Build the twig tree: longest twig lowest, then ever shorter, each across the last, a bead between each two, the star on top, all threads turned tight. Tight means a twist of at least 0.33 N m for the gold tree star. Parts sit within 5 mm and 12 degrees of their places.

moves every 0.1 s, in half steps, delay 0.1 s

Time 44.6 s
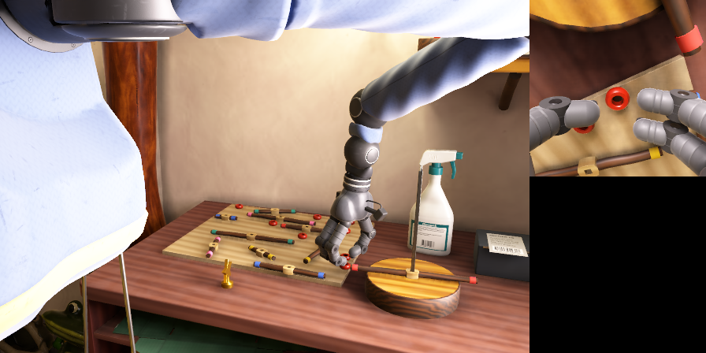C515 R547620513491599506421496439031t500472658i515526660m485526660e596483422

R497508499
R497502499
hold
hold
Rt500505500i500496500m500496500
R499498498i500495500m500495500
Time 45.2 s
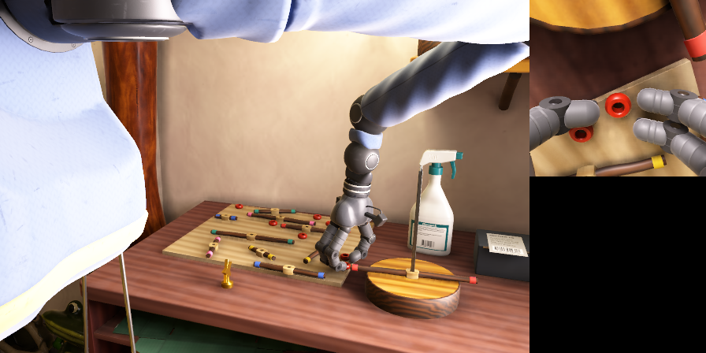C515 R547623513491599506421496439031t500472658i515526660m485526660e596485422

hold
Rt500503500i500495500m500495500
Ri500495500m500495500
Rt500502500i500495500m500495500
Rt500503500i500495500m500495500
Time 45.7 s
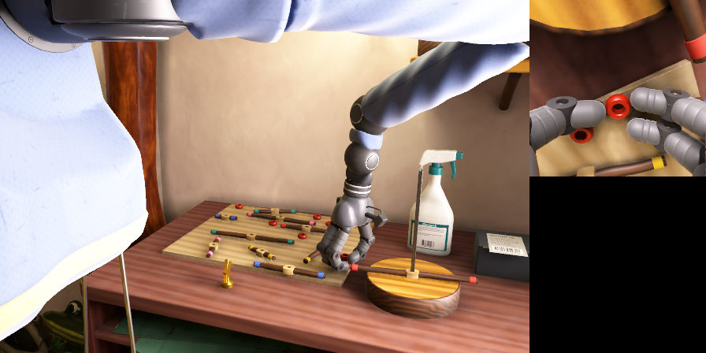C515 R548623513491599506421496439019t500478658i515519660m485519660e596485422

Rt500504500i500495500m500495500
R497498499t500504500i500495500m500495500
Rt500500499i500499500m500499500
Rt500501499i500499499m500499499
hold
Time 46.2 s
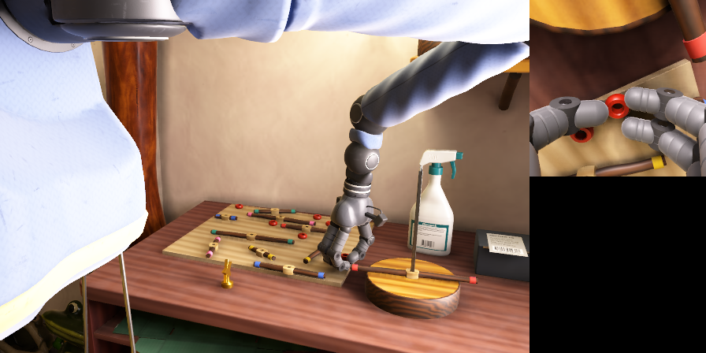C515 R548623513491599506421496439013t500480659i515515661m485515661e596485422

hold
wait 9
R497496499
R497490499
R497480499
R499464498502502499500
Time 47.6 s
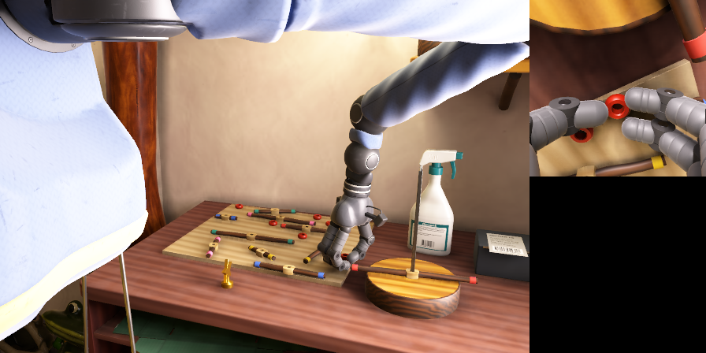C515 R548623513491599506421496439013t500480658i515515660m485515660e596485422

R499450498500504500500
R500436496500508500500e507470483
R501424497500512500500
R505410493500518500500
R507402492498522501500e507458470
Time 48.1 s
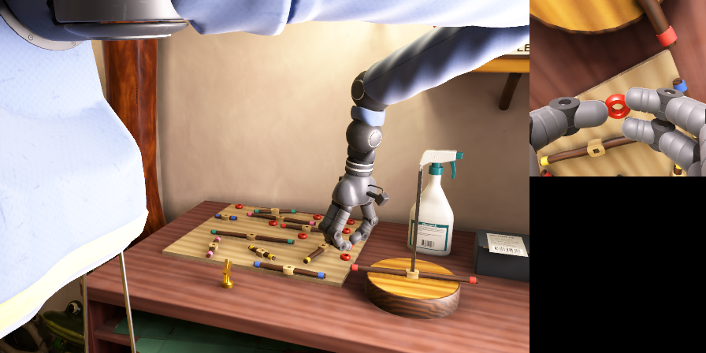C515 R548608512491599507417497444013t500480658i515515660m485515660e598478417

R510396488498528501500e507454465
R511396487498532501500e507458461
R514400484498534501500e506464459
R517404485497534499500e504466464
R518410482499536498500e502470465
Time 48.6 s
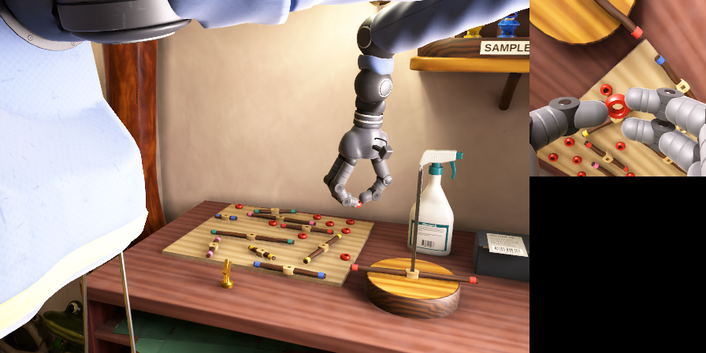C515 R552581509493599510405496469013t500480658i515515660m485515660e600466406

R521418480497536499500e503470462
R524422476498536501500e499456462
R527428475498536501500e495440460
R532436470499532498500e495446455
R534444467499530498500e499472451
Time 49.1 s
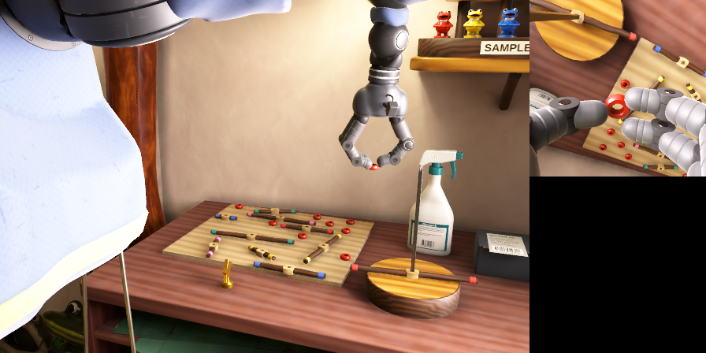C515 R559559503496599511400496503013t500480658i515515660m485515660e600453394

R542454460498528501500e503494445
R554464452498522501500e505508435
R554478452499514498500e503506436
R545490457499508498500e498496449
R531496468e499496462
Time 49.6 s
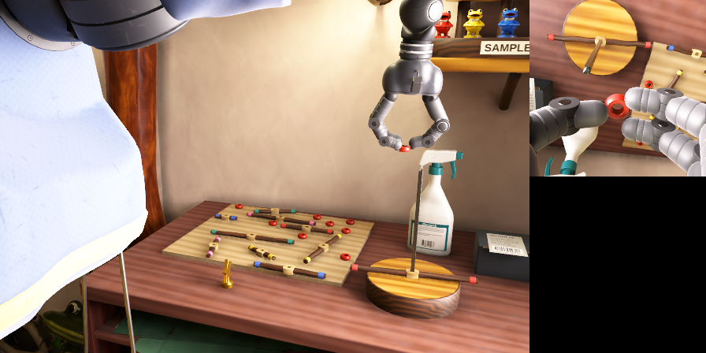C515 R573548491499599512403496526013t500480658i515515660m485515660e600450378

R519498481
R509498491
hold
hold
R496498497
